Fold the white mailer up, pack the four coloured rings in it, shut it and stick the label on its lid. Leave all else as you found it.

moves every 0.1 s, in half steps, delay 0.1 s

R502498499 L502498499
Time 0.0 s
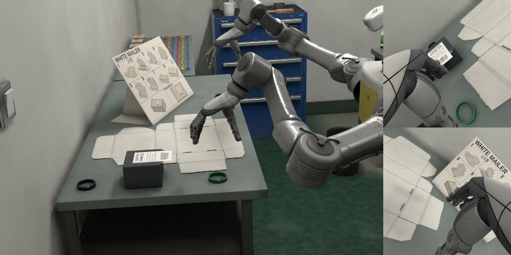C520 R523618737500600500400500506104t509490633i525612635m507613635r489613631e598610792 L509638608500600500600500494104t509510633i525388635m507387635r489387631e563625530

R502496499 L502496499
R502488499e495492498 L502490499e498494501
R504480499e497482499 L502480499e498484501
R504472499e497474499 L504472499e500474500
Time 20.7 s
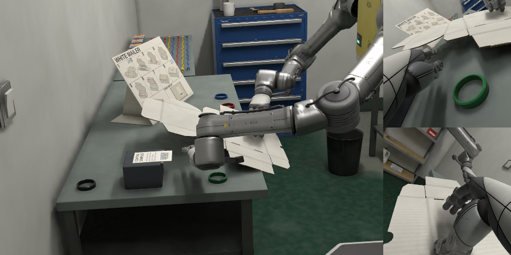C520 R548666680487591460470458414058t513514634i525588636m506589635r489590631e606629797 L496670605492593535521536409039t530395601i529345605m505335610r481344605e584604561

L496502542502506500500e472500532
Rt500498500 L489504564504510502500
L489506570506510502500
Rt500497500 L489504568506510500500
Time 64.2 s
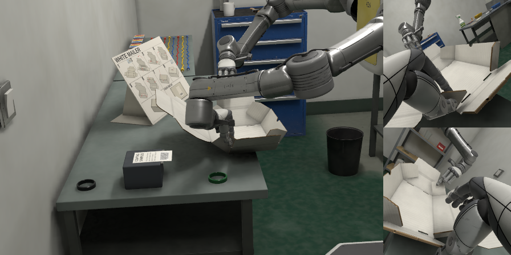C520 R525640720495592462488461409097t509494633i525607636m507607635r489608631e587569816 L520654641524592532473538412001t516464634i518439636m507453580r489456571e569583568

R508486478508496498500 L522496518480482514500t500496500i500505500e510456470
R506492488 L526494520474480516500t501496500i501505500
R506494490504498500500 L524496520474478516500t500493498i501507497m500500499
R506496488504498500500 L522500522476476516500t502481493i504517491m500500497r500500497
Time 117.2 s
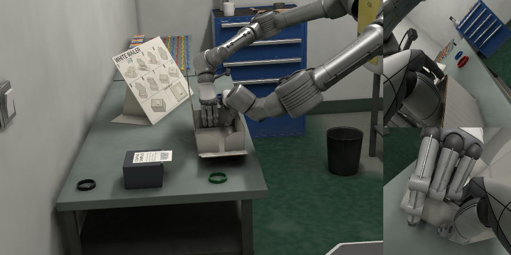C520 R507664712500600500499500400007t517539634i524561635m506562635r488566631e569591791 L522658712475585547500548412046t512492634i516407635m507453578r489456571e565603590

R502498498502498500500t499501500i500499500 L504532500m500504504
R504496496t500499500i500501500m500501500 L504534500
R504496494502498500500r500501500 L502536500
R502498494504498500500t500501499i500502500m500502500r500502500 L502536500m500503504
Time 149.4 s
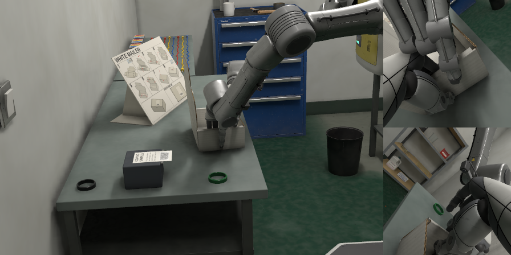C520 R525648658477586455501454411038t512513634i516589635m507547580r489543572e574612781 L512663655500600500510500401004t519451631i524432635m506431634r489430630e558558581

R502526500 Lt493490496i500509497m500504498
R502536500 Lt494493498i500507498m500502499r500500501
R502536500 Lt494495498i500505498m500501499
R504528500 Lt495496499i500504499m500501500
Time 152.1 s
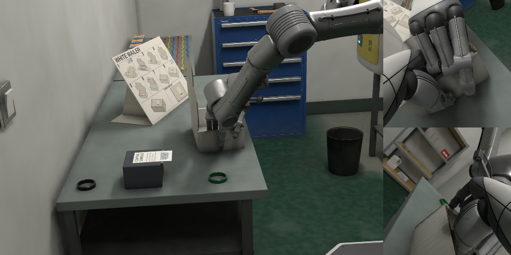C520 R524658657476585453502452412038t512513634i516589635m507545579r489543572e575614779 L512663655500600500510500401008t518455634i525431635m506431635r488431631e558559582

R506544502 L500496502i500498500m500498500r500498500
Rt500500499 L498496502t500500499m500498500
L498496502t500502499i500496500m500496500r500496500
L498496504t499509499i500493500m500493500r500493500
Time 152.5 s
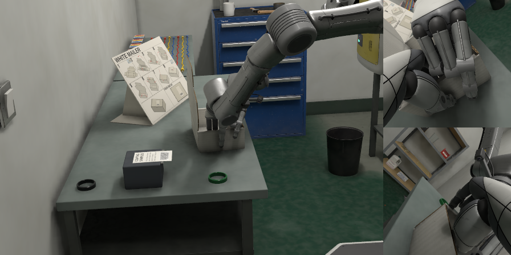C520 R524658657475585453502452412037t513514634i516589635m507545580r489543572e575614779 L512662656500600500510500401012t517457634i525429635m506429635r488429631e558558582

Rt500499500 L500496504t497518499i500490501m500491501r500490500
Rm499497506 Lt497518500i500492501
R504542500 L498498500t498510500m500497500r500497500
R504530500 L498498500i500499500m500501500
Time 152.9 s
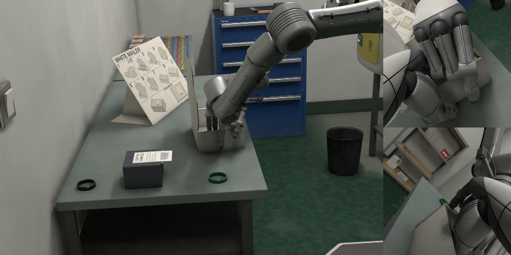C520 R524658657475585453502452412038t512513633i516589635m506545579r489543572e575614779 L512661656500600500510500401039t514475634i525419636m507420636r488419631e558557582

R506516502 Li500501500r500502500
R504504500m500498505 Lt500499501i500502500m500502500r500503500
R504490498m501498505 Li500503500m500502500
R504468498 Li500503500m500502500r500502500
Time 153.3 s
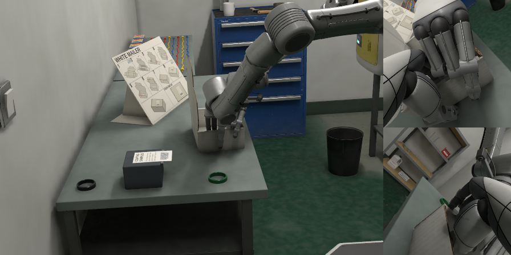C520 R524657658477586454501453412037t512513633i516589635m506543585r489543572e575614780 L511661657500600500510500401038t514475634i525421636m506422635r488422631e558557582

R506446498t500500501m500501500 Li500503500
R506434500m500503497
R502432506502500500500
R490442536508504494500m500502497
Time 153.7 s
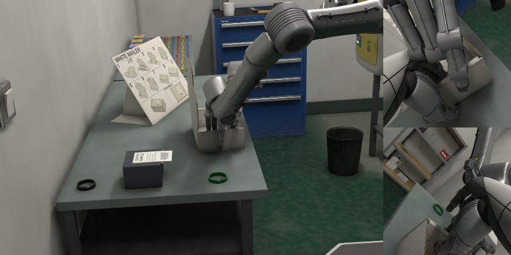C520 R525644658477586455501454411038t512513634i516589635m507545583r489543572e573610782 L512661656500600500510500401035t514475635i525423636m506423635r488423631e558556582

R479460568514510486500m500502497
R479478590514510486500
R481490600512508488500
R483494602510506488500
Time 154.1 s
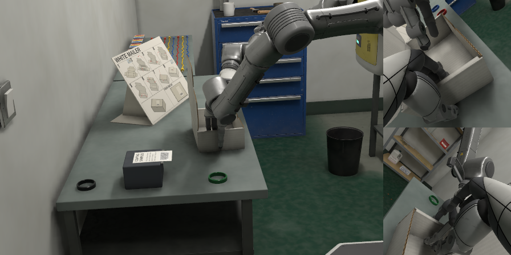C520 R520639674481591464492462408039t512513634i516589635m507547581r489543572e573600790 L512661656500600500510500401035t514475635i525423636m506423635r488423631e558556582

R485494602510506490500
R485494602510506490500
R487496602510506490500
R489496602510506490500
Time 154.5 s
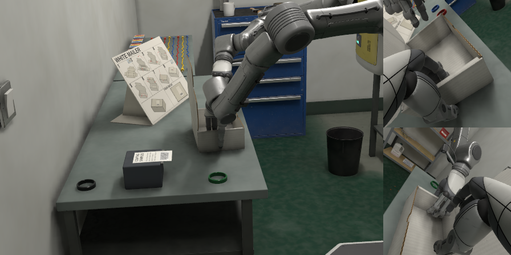C520 R516638700488595472484470406039t512513634i516589635m507547580r489543572e579585806 L512661657500600500510500401035t514475635i525423636m506423635r488423631e558556582

R489496602510506490500
R491500600510506492500
R491506600510506492500
R493514600510506492500e524484522
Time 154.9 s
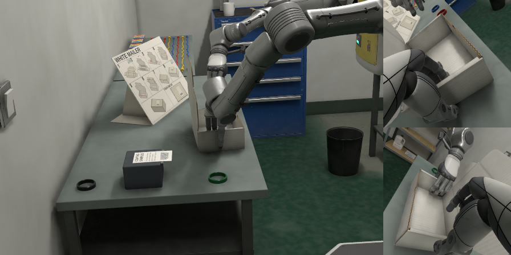C520 R514638723493598479477478405039t512513634i516589635m507547580r489543572e587579814 L512661657500600500510500401035t514475635i525423636m506423635r488423631e558556582

R493518592508506492500e518486516
R498514556
R500504516504500498500
hold
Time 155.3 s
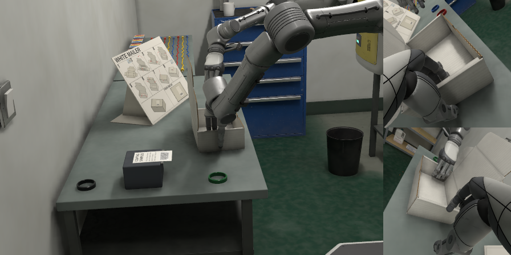C520 R513641737496598482474482405039t512513634i516589635m507547580r489543572e591577817 L512661657500600500510500401035t514475635i525423636m506423635r488423631e558556582

hold
hold
hold
L504498498
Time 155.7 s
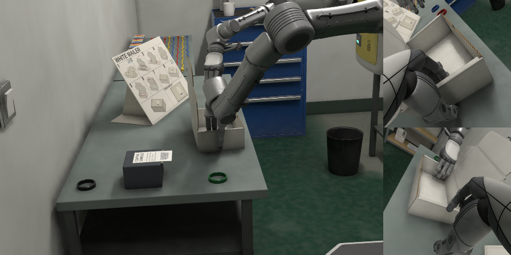C520 R513641736496599484475483405039t512513634i516589635m507547580r489543572e590577817 L512661657500600500510500401035t514475635i525423636m506423635r488423631e558556582

L504498498
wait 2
Ri500501501
Rt499495501i502507502m499501512r500499505
Rt498487500i505514501m498512534r499501525
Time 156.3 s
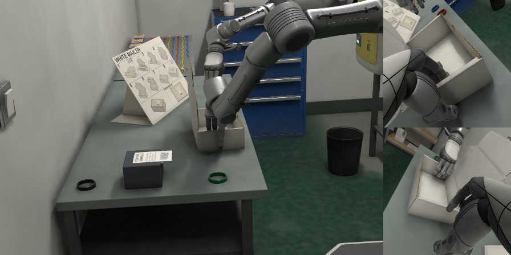C520 R513641736496599484475483405039t512513634i516589635m507547580r489543572e590577817 L512661657500600500510500401035t514475635i525423636m506423635r488423631e558556582

Rt497481499i506519499m499543550r498529553
Rt497483498i507513499m500557541r498559553
Ri504509498m501546518r500559532
Rm501525502r501538507
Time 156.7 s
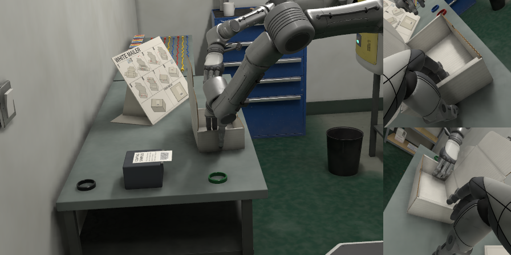C520 R513641736496599484475483405086t509494634i522609636m505584632r487569625e590577817 L512661657500600500510500401035t514475635i525423636m506423635r488423631e558556582

Rm501513499r501520498
Rm501508500
hold
R506502506t501503501i500496501m500496501r500498500 Lt500498500i500503500m500502500r500501500
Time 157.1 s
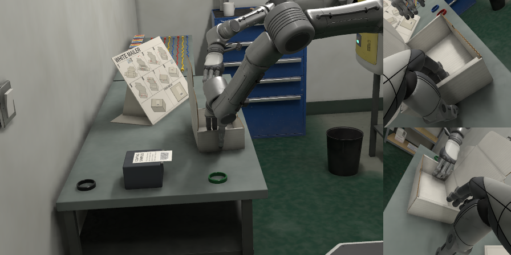C520 R513641736496599484475483405104t509490633i524612635m507612635r488612631e590577817 L512661657500600500510500401035t514475635i525423636m506423635r488423631e558556582

R518516534504492500500t501507501i500493501m500492501r500493500 Li500502500m500501500r500504500
R531532562508482500500t502510500i500490500m500489500r500490500 L504496500t501489498i499506499m500503499
R537538576510476500500t502511500i501490500m500489500r500490500 L504494500t500498500i500502500m500502500r501500500
R541538578512476498500t502509500i501490500m500489500r500490500 Lt500495499i499503500m500502500r500501500
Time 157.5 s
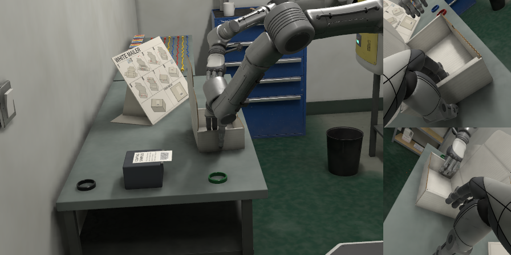C520 R518646746497599487483487402087t510499634i524603636m507603635r488604631e595578820 L512661657500600500510500401026t515469634i525428635m506425635r488426631e558556582

R541536572512474498500t501509500i500490500m500489500r500490500 L502496498t499503500i500499500m500502500
R537530562512474498500t502510500i500489500m500489500r500489500 L502490498m500501500
R524516536508484498500t502510500i500489500m500489500r500489500e498496500 L502464498
R510504510504494498500t502510500i500489500m500489500r500489500 L502436498
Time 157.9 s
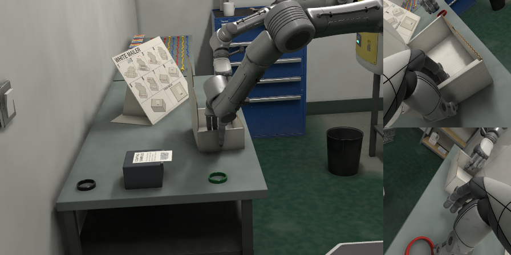C520 R526654761500600494501494400062t512511634i525590636m507589636r488591631e598578822 L512659657500600500510500401027t515470634i525428635m506427635r488427631e558553582

Rt502510500i500489500m500489500r500489500 L502424498
Rt502509500i500489500m500489500r500489500 L506424492
R502498498t501509500i500494500m500494500r500495500 L520440466
Rt500501500i500499500m500499500r500495500 L531460434502496500500
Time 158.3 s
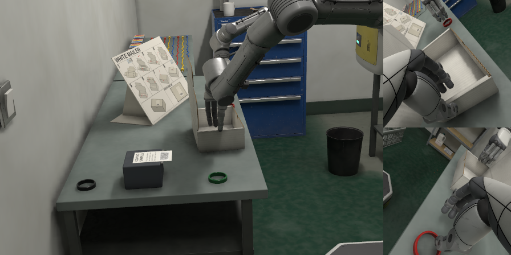C520 R526654762500600495503495400039t514521634i525577636m507577636r488579631e598577822 L512645656499600500510500401028t515471634i525427635m506427635r488427631e560543580

Rt500508499i499494499m500496499 L523488412504494500500
Rt500499500i500498500m500499500r500499500 L509512400
Rt500503500m500499500r500499500 L501528400502498498500
Rt500508498i500495499m500498499 L497534404502496498500
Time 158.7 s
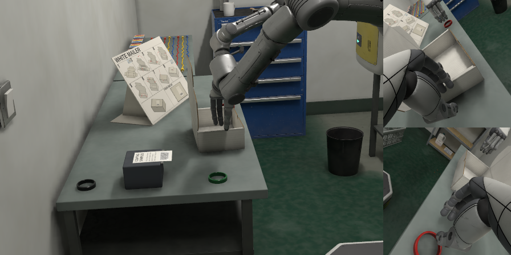C520 R526654761500600496502495400028t515528634i524572635m507572635r488574631e598578822 L516641639499600502513502401028t515471634i525427635m506427635r488427631e569540566

Rt502521495i499488497m500494498 L491536406502496500500
Rt500500501i500501500m500501500 L481536408502496500500e514538476
Rm500503501 L467536412e500538494
L459532424500498500500
